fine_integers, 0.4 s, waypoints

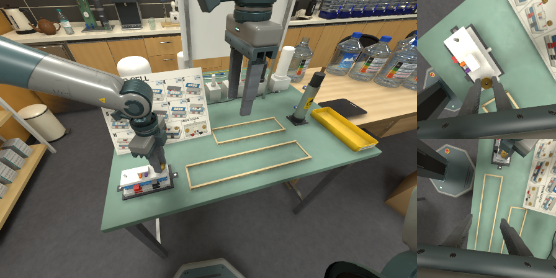R 467 -130 1118, 0 0 -100, 99 15 0, 68. L 476 112 879, 0 0 -100, 95 -30 -1, 27. Base. Camera 135 -11 1334, 70 -9 -71, -13 -99 0
46678,-13028,111822,-20523,-23778,24,6832,47570,11207,87945,-25304,-18534,29,2668,0,0,0

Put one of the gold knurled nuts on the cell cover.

46715,-13016,111824,-20523,-23779,35,6832,47569,11204,87815,-27706,-14683,28,1604,-4,10,4
